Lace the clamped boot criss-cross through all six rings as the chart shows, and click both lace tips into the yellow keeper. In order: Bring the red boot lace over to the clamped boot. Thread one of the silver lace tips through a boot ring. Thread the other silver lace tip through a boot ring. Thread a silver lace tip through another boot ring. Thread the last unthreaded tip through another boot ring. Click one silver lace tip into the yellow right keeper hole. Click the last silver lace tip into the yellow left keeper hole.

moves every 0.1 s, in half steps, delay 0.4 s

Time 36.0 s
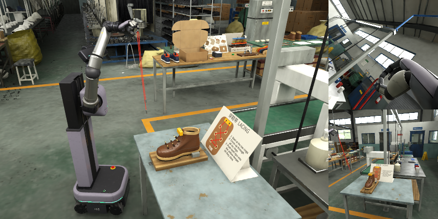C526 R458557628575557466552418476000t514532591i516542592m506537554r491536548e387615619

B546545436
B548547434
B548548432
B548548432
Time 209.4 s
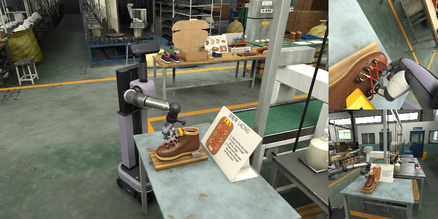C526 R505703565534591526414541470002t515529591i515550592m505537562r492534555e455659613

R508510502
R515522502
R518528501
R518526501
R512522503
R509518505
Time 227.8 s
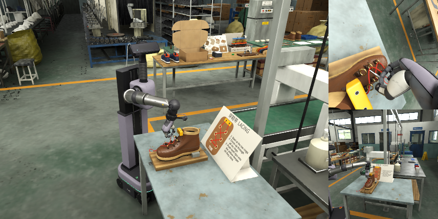C526 R505698565529592526426539445000t515532591i516544592m505536558r492535551e449655612

R517470510449436492500m500500499
R521476508464430494500r500500499e437506497
R525480506478422498500e449518492
R528484503487418502500
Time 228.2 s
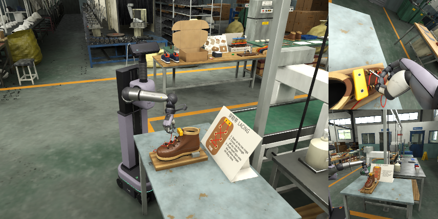C526 R507692565529596500449515415000t515532591i516544592m505536558r492535551e435649612

R524488498495418504500
R516496493497424505500
R489508479499446506500i501495497
R464524467499468506500m500501499
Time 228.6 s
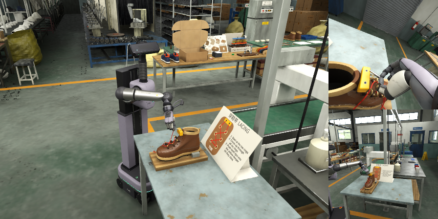C526 R511689566532595497488501401000t514532591i516544592m505536557r492535550e427650612

R451544461500486500500
R451562461503496488500
R461580467507500476500
R473586472510500469500e449564492
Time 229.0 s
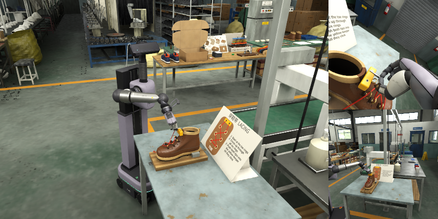C526 R511690563528596506521500402000t514532591i516544592m505537557r492535550e422654610

R483566482508500475500
R491538492
R497514498502500492500
hold
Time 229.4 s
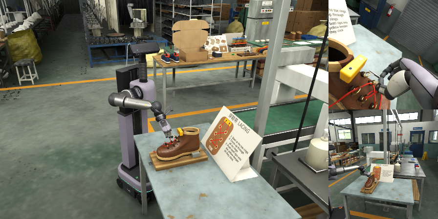C526 R504701557536593510523501403000t514532591i516544592m505537556r492535550e415661609

hold
hold
hold
hold
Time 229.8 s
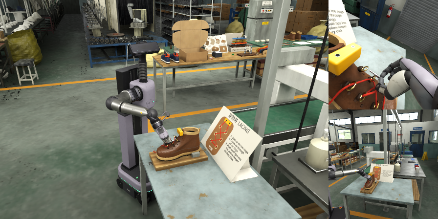C526 R503706556543590512523502403000t514532591i516544592m505537556r492535550e412665609

R508502502493490496500
R515504502487482490500
R513504501487482490500
hold
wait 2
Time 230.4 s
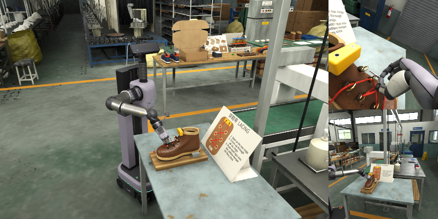C526 R504706556544589512526500403000t514532591i516544592m505537556r492535550e411666609

hold
hold
hold
R506498506
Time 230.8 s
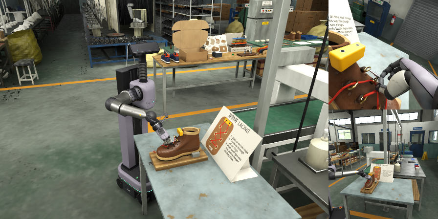C526 R505707556546588511532495405000t515532591i516544592m505537556r492535550e411667609

R512498507499500502500
R515498509499500497500
R518498509500498493500
R518498509502496485500
R520498510504492479500
R518500509507492474500
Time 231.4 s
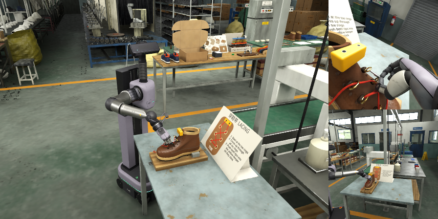C526 R506707556546588510532495405000t515532591i516544592m505537556r492535550e412666609

R518500509507492469500
R517500506508492467500
R517500506507490469500
R516498500496486479500
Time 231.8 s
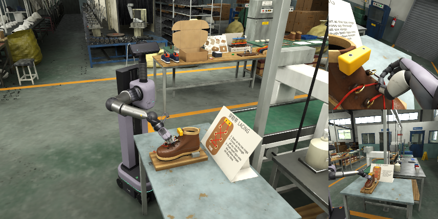C526 R509707557553584513534493406000t515532591i516544592m505537556r492535550e411668609

R512494496485482491500
R508494495483484497500
Ri501496498
R503496502494496499500
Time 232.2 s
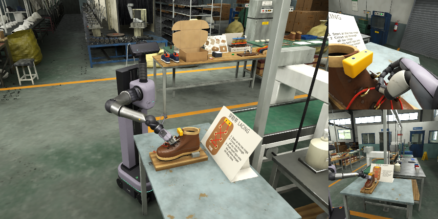C526 R513707558565573519537491408000t515532591i516544592m505537556r492535550e410671608

Rm500499501r500500501
hold
hold
hold
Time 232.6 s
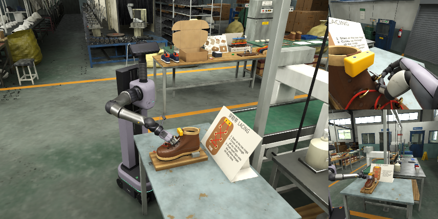C526 R514706557566573519544483412000t514532591i516544592m505537556r492535550e411672608

hold
Rt500502498i500499498m500500501r500500501
Rt500498499i499504499m500500504r500499503
Rt500496499i499507499m500500505r500499504
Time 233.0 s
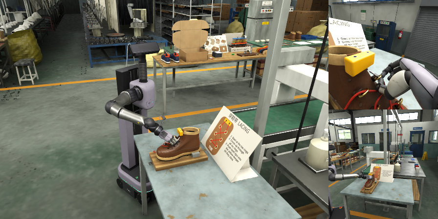C526 R514706557566573518544482412000t515532591i516544592m506536557r492535551e410672608

Rt500496500i499507500r500499504
Rt500496500
Rt500498500
hold
R499496502
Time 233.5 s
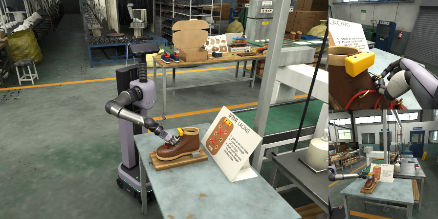C526 R514706557566573518544482412000t514530590i515549591m506536561r492534554e411671608

R493490500i500499500
R487482499
R480476497t500501500
R480474497
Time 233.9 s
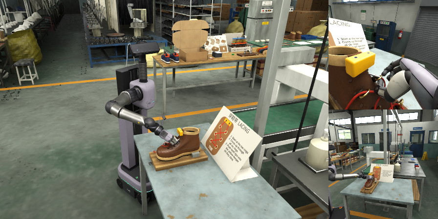C526 R514706557566573518544483412005t514527590i515552592m506536562r492533556e411671608

R485482498
hold
hold
R501496503
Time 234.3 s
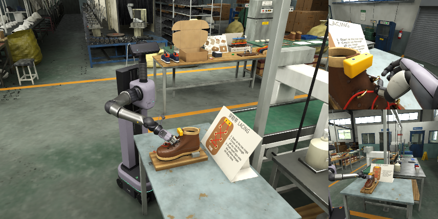C526 R512704557566573518544482412004t514527590i515551592m506536562r492533556e409671609

hold
hold
R509492505499486521500t500499500
R515488509498474538500t500500501
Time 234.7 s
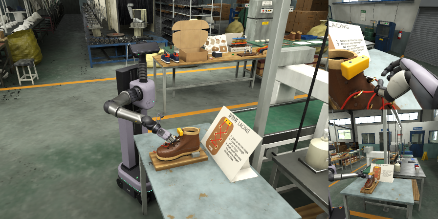C526 R510702556566573518544483412004t514528590i515551592m506536562r492533556e408671609

R522482514496462553500
R524482519496458556500
R525486520497460555500
R525492520498466546500
R526506518497478531500
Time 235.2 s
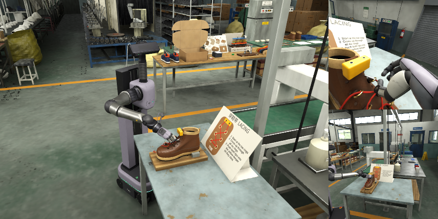C526 R511702557555580522552488416004t514527590i515551592m506536562r492533556e414669608

R525516517500488516500
R519522514
R513522513
hold
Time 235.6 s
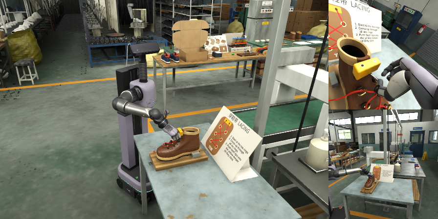C526 R514700560525592530570504429004t514528591i515551592m506536562r492533556e427664607

R503508507
hold
R501500503
hold
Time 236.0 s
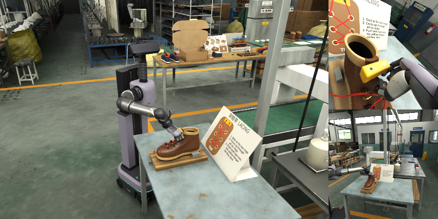C526 R517704562520593530572507431004t514528591i515551592m506536562r492533556e430664607

hold
Rt500504500i500496500
Rt500505500i500495500
Ri501495500
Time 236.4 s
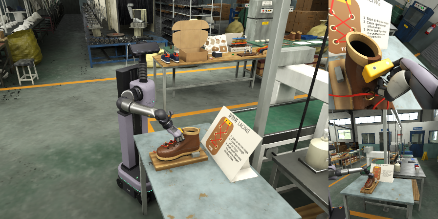C526 R517705562520593530572507431004t514528591i515551592m506536562r492533556e430664607

Rt500504500i501495500
Rt500503500i500495500
Rt500499499i500499499
Rt501501498i501498498m500500499r500501498
Rm500500498r500500498
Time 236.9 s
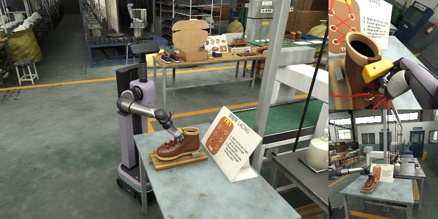C526 R517705562520593530572507431000t514532591i516546592m506536562r492533556e430664607

Rt501503498i501497499m500500497r500500497
Rt500503499
Rm500500498r500500498
Ri500498499m500500498r500501498
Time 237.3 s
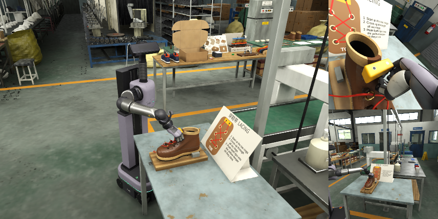C526 R517705562520593530572507431000t515532590i516545591m506536561r492534554e430664607

hold
hold
hold
hold
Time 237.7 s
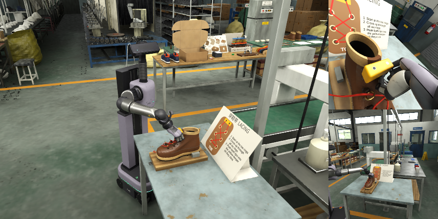C526 R517704562520593530572507431000t515533590i517544592m506537558r492534552e430664607

R501500503
hold
hold
hold
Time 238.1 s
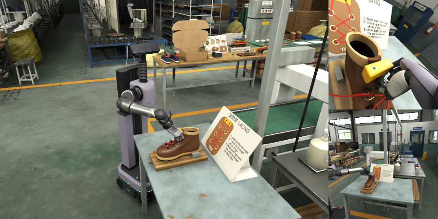C526 R517704562520593530572507431000t515533590i516544592m506536557r492535551e430664607

hold
R502500501504510498500e494508499
R501498498509522494500
R501498498511530490500
